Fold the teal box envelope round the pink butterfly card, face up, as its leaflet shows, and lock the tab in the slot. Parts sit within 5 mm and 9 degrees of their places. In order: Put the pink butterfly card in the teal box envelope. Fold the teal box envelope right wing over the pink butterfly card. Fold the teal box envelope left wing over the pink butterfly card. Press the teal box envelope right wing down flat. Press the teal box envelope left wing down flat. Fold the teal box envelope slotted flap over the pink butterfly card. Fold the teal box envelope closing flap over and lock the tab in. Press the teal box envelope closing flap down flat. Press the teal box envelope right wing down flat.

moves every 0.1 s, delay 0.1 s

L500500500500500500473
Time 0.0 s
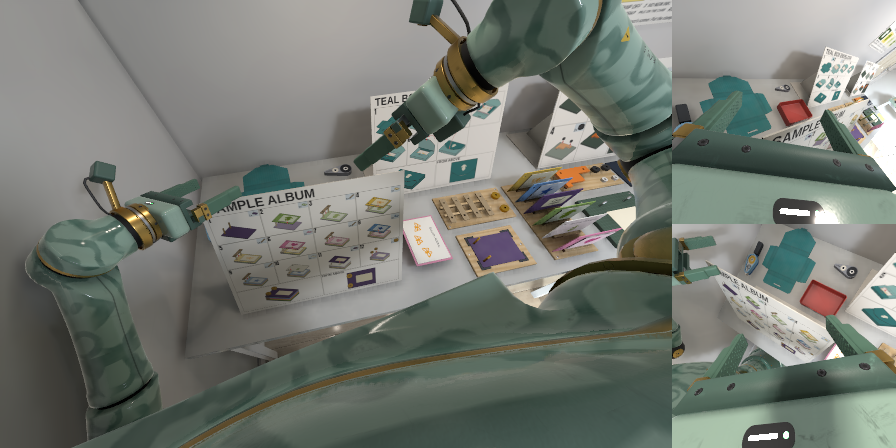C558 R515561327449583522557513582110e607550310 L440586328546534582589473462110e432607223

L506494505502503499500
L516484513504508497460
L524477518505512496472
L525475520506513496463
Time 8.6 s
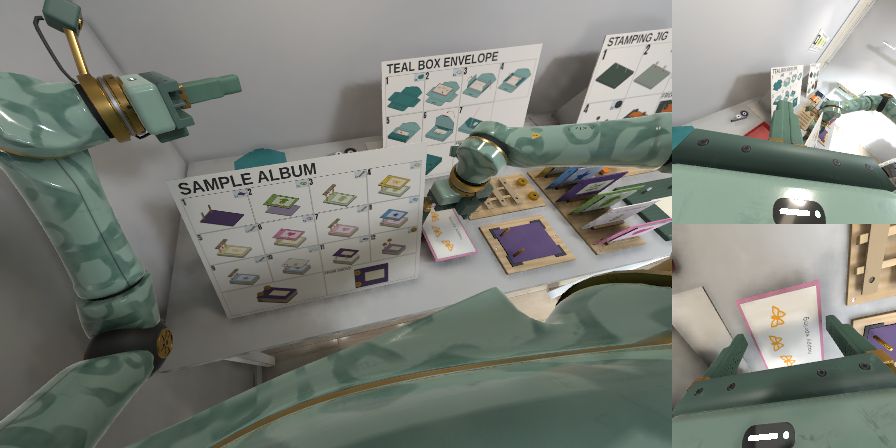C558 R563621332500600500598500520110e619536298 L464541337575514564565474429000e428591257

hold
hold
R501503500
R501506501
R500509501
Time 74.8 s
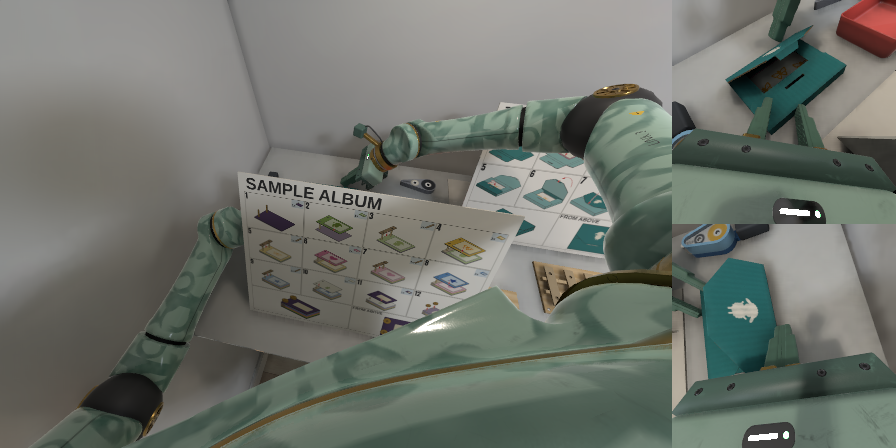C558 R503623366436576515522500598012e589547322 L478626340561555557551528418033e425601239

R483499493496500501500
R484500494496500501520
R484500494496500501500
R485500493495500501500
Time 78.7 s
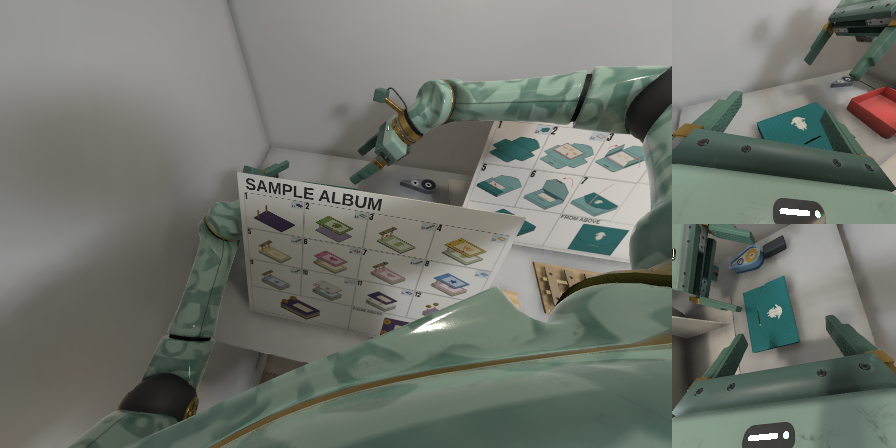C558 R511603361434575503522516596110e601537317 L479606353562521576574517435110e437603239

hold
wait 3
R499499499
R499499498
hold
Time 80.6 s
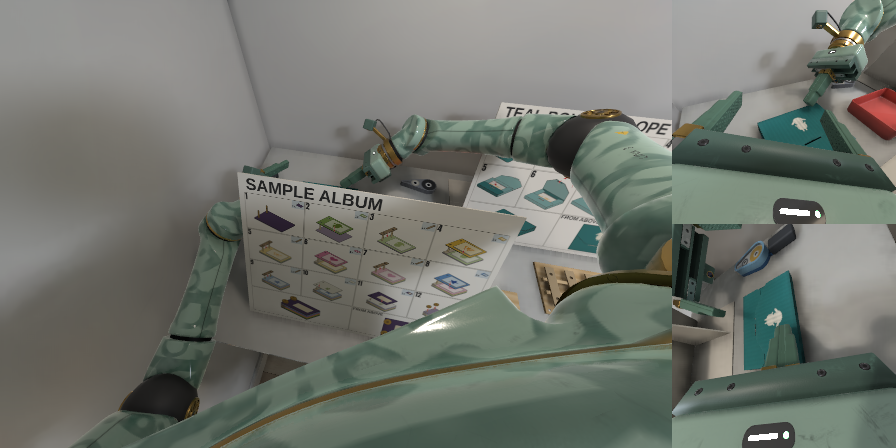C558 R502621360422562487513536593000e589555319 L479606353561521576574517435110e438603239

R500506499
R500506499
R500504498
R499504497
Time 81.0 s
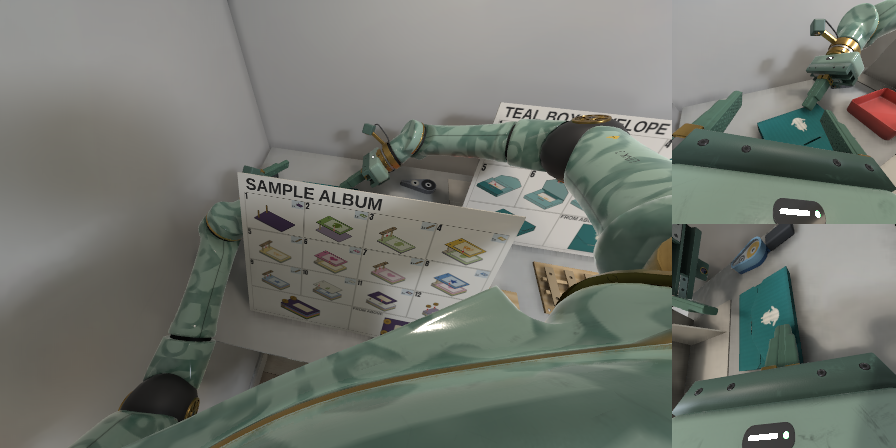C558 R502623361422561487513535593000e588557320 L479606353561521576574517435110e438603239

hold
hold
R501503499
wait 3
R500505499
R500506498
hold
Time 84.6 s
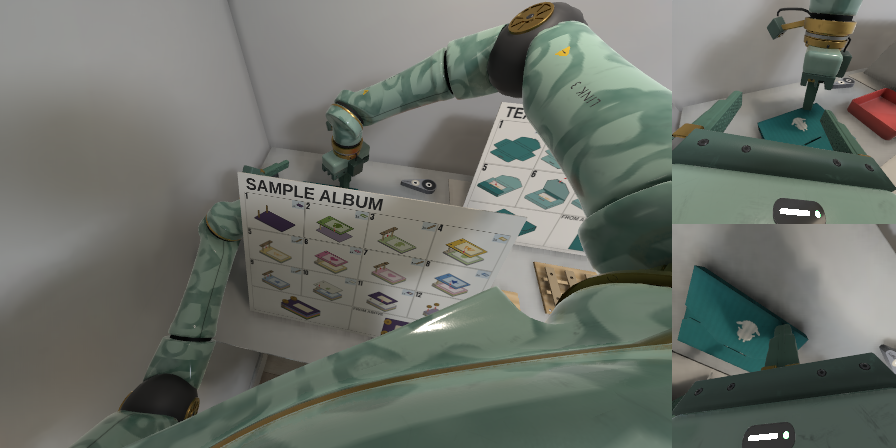C558 R504624361499600500579500561000e557530331 L479606353561521576574517435110e438603239

R501506499
R501507498
R500506497e503508500
Re504510500
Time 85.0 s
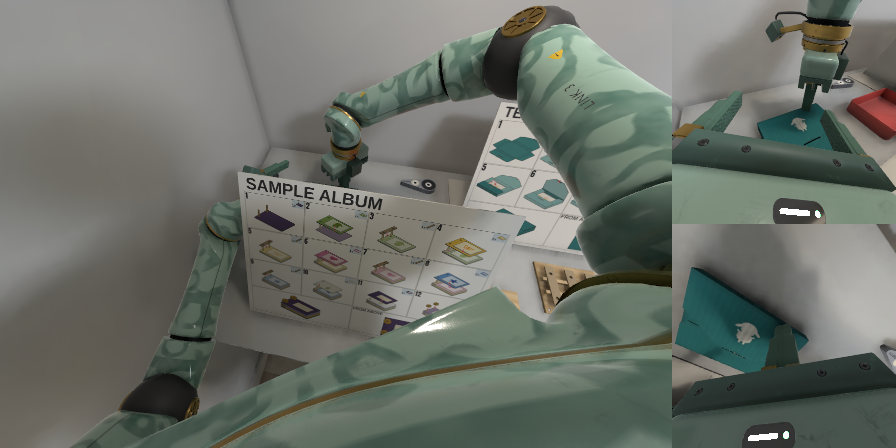C558 R504625362500600501580499561000e556532331 L479606353561521576574517435110e438603239

hold
hold
hold
hold
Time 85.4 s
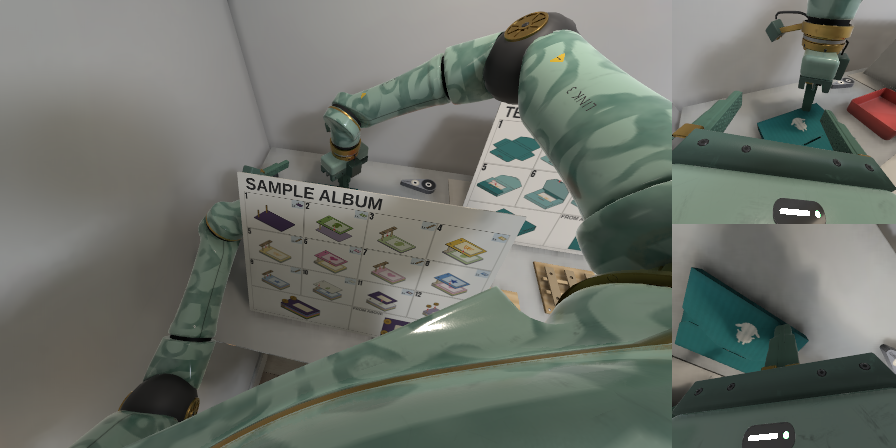C558 R504625362500600501580499561000e557532331 L479606353561521576574517435110e438603239

R500508496
R500510495
hold
R500510495
hold
R500510495
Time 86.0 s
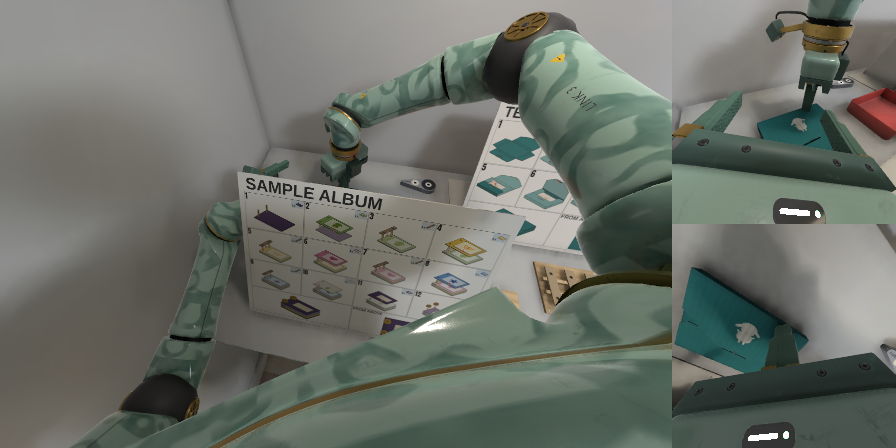C558 R504625362500600502580499560000e557532331 L479606353561521576574517435110e438603239

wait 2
R500502497
R500495498498501500510
R500494499499507500500
R499495498500514500519
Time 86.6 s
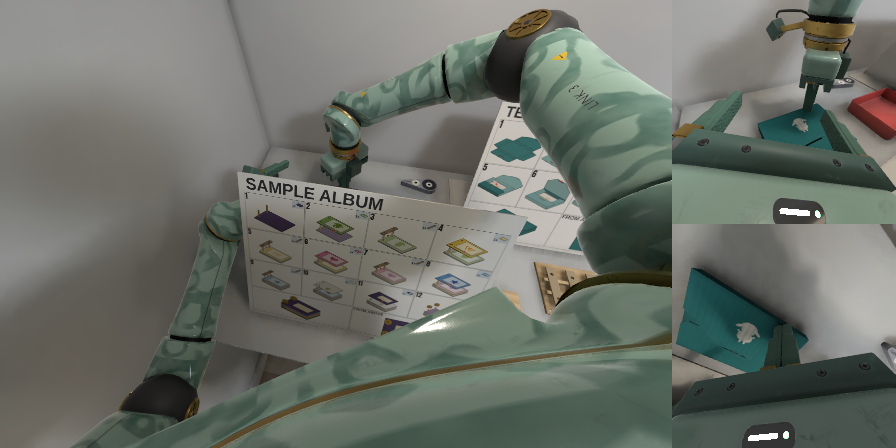C558 R504623361500600500582500557010e558531331 L479606353561521576574517435110e438603238

R499499496500518500500
R499500497500519500509
R499500497500519500500
R499500496500518500510
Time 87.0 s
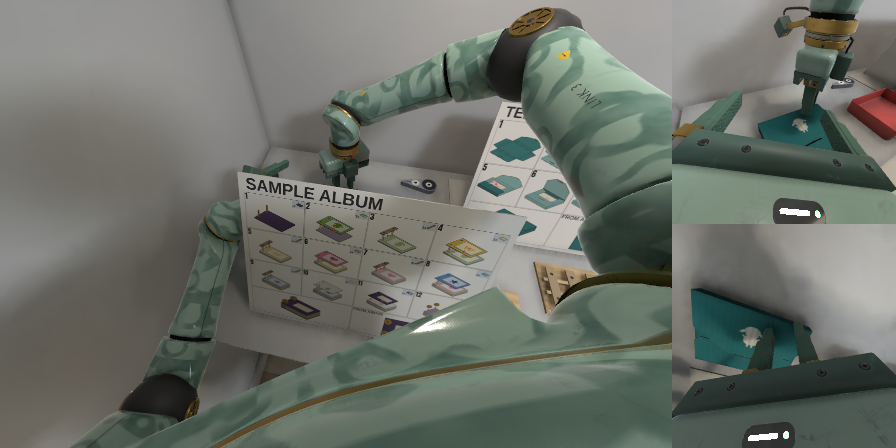C558 R503623360500600500593500537028e558532331 L479606353561521576574517435110e438603239

R499500496500518500500
R499499497500519500510
R499499497500519500500
R499500496500519500509
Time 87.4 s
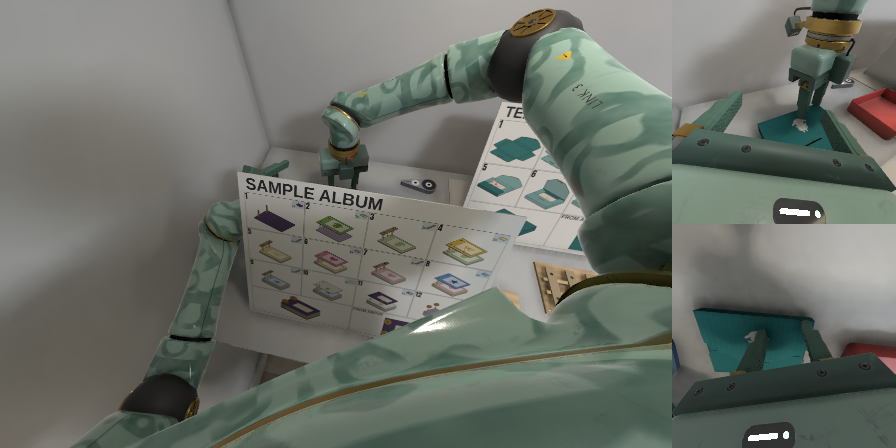C558 R503623358500600500600500507048e558532331 L479606353561521576574517435110e438603239

R499500496500519500500
R499500497500518499510
R499500497500518499500
R499500496500518500509
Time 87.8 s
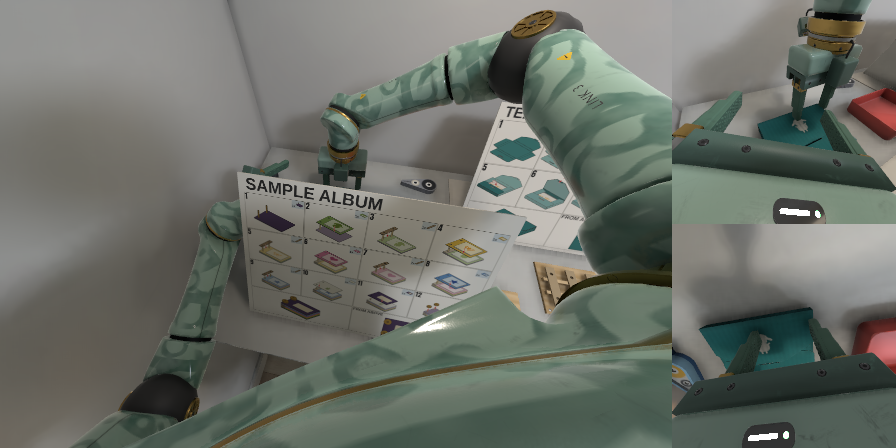C558 R502623357500600500599500483067e558532331 L479606353561521576574517435110e438603239

R499500496501518500500
R499500497501519500509
R499499497500519500500
R499499497500519500510
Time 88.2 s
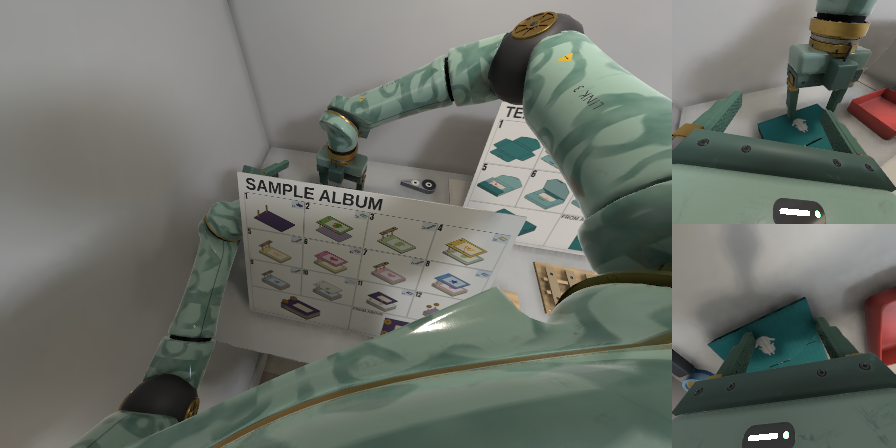C558 R502623356500600500589500454085e559533331 L479606353561521576574517435110e438603239

R499500496500518500500
R499500496500517499500
R500500498500511499500
R500500499500504500500
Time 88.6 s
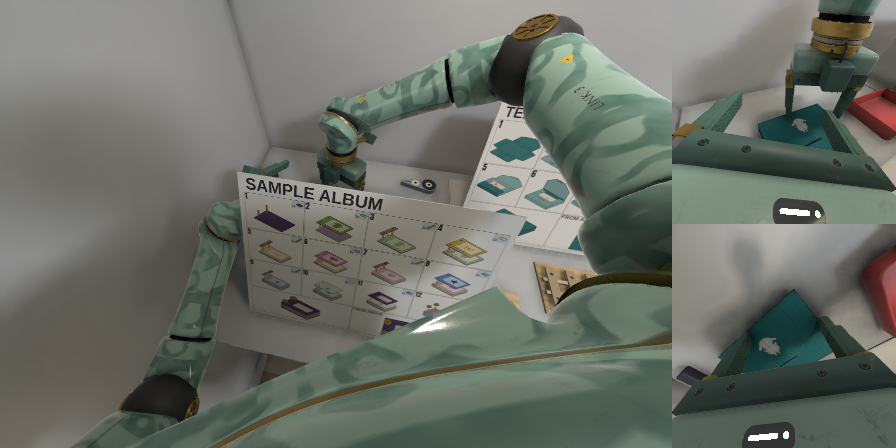C558 R501624355500600500576500435095e559533331 L479606353561521576574517435110e438603239

hold
hold
hold
R500501500501500501500
R500502500502500502500
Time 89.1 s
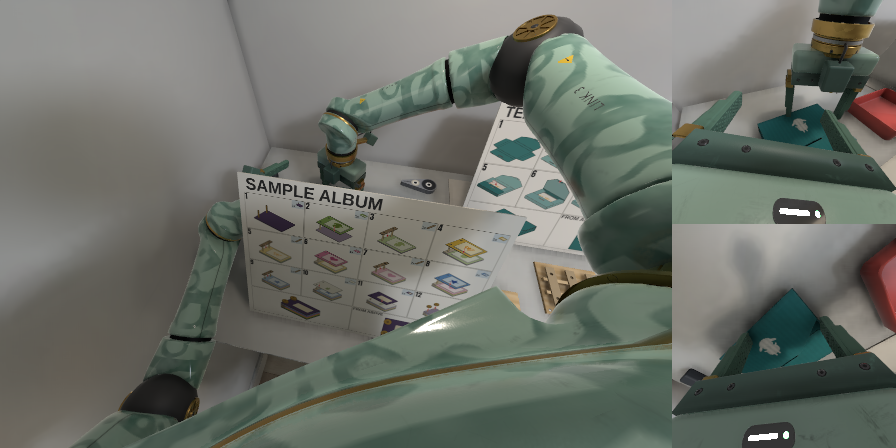C558 R502624355500600500576500435095e560533331 L479606353561521576574517435110e438603239

R500503500502500502500
R500504500501500502500
R500505499
R501506499
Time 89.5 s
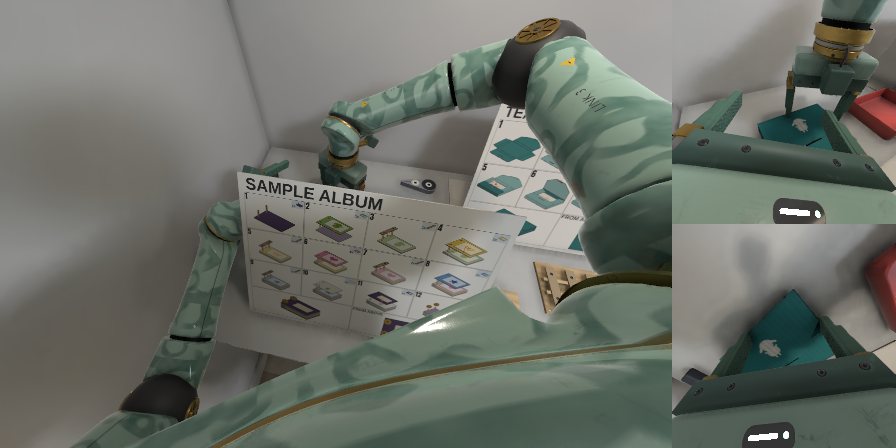C558 R502625355498600502576503435095e561534331 L479606353561521576574517435110e438603239

R502509499500500500500
R502510499
R502511499
hold
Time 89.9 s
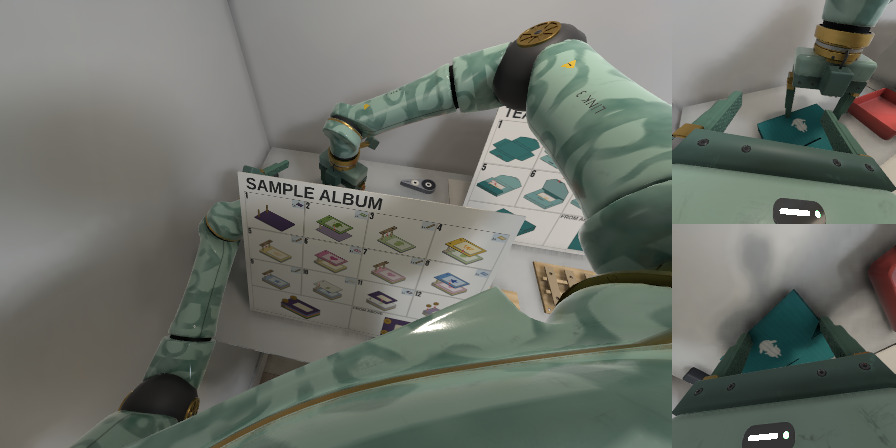C558 R501626356496600503576505435095e561535331 L479606353561521576574517435110e438603239

hold
hold
hold
R503511499500499499503
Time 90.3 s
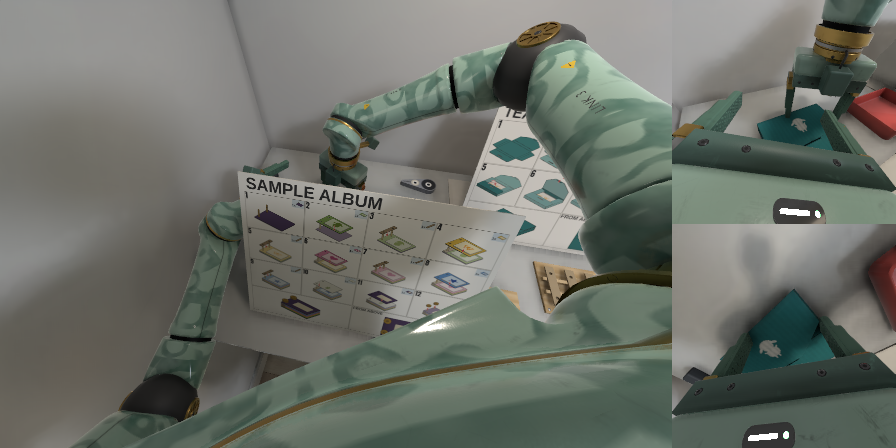C558 R501626356496600503576505435095e561535331 L479606353561521576574517435110e438603239

hold
R503511498
R502511498499500499500
hold
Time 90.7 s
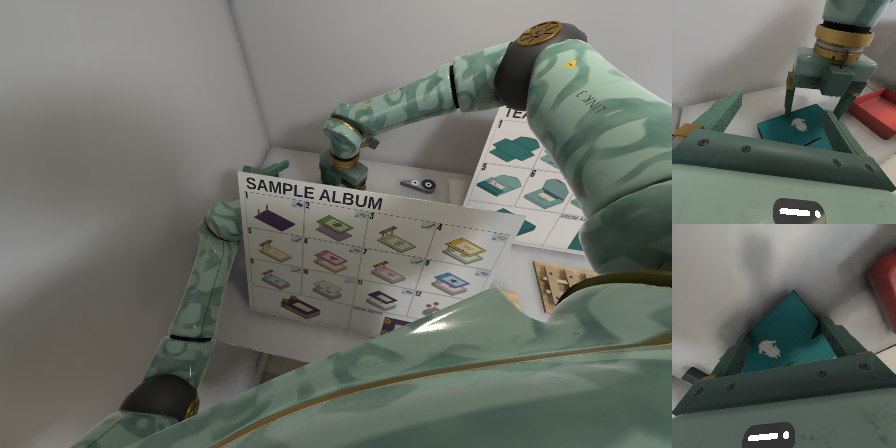C558 R502625355496600504576505436097e561535331 L479606353561521576574517435110e438603239

hold
hold
R501502499
R501491499499500499507
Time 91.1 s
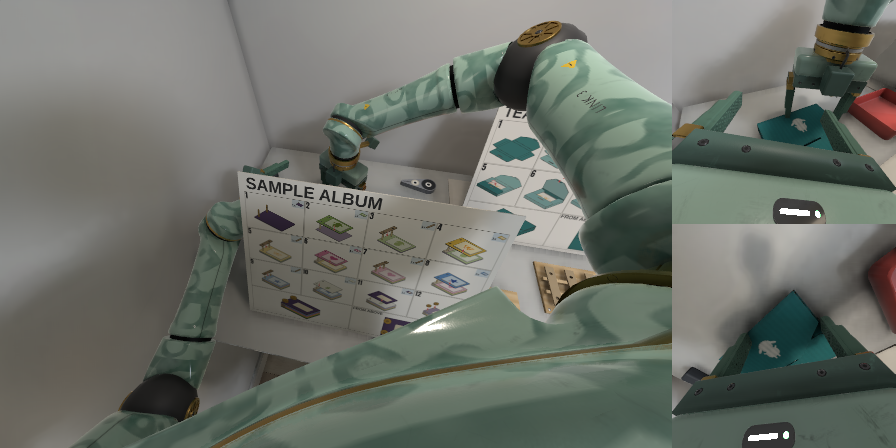C558 R502625355497600503576505436098e561534331 L479606353561521576574517435110e438603239

R506474501
R511458503500500500511
R514453504
R513457505
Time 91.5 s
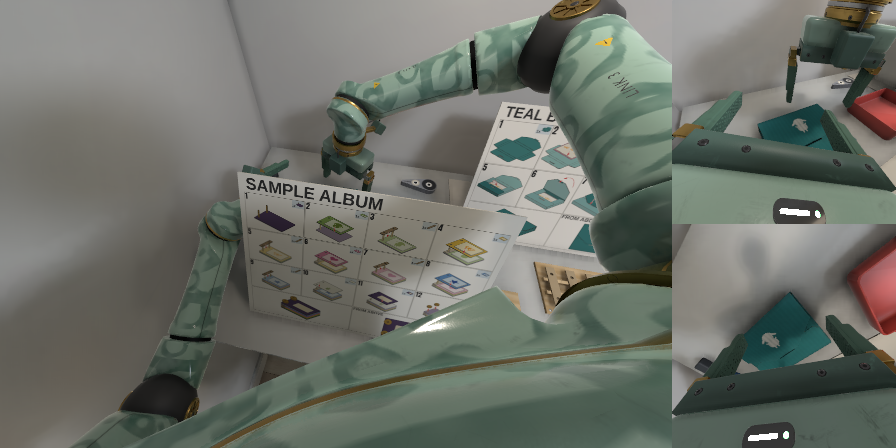C558 R505614356497600503576504436110e565529330 L479606353561521576574517435110e438603239

R509473503
R504490500
hold
hold
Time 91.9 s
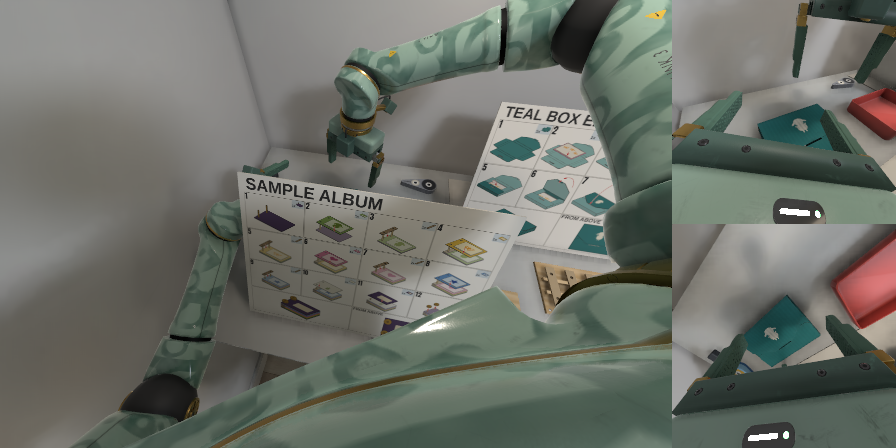C558 R508604357497600502576504436110e570522329 L479606353561521576574517435110e438603239

hold
hold
hold
hold
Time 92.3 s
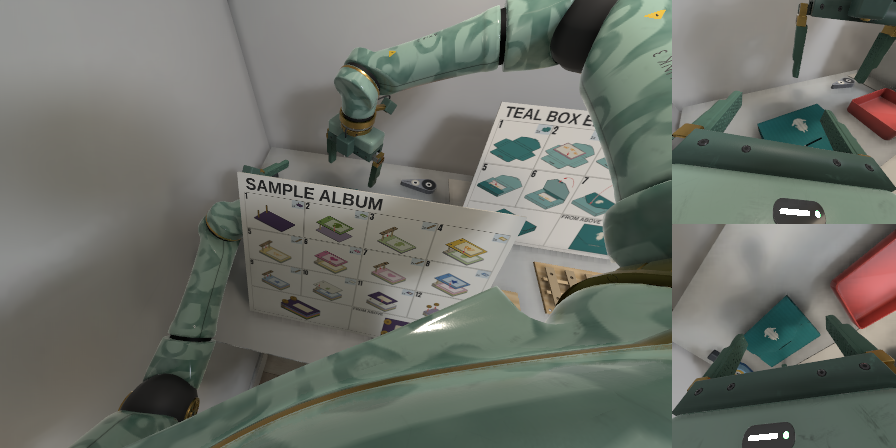C558 R508604357497600502576504436110e570522329 L479606353561521576574517435110e438603239

hold
hold
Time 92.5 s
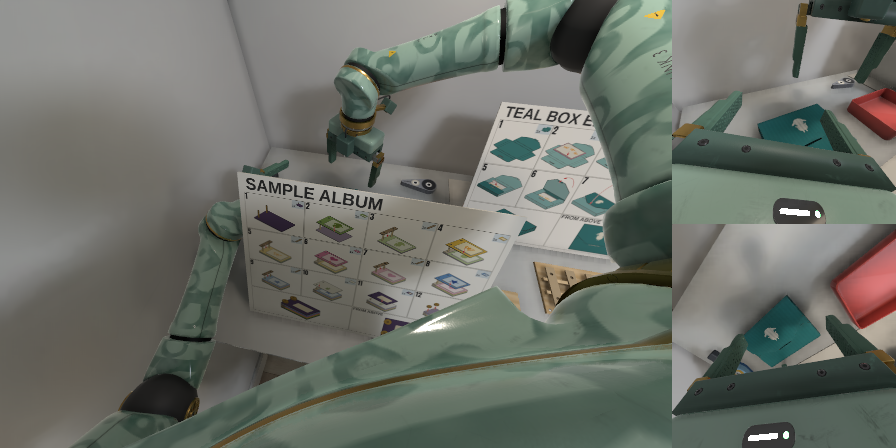C558 R508604357497600502576504436110e570522329 L479606353561521576574517435110e438603239

hold
hold
hold
hold
hold
hold
hold
R500499500
done
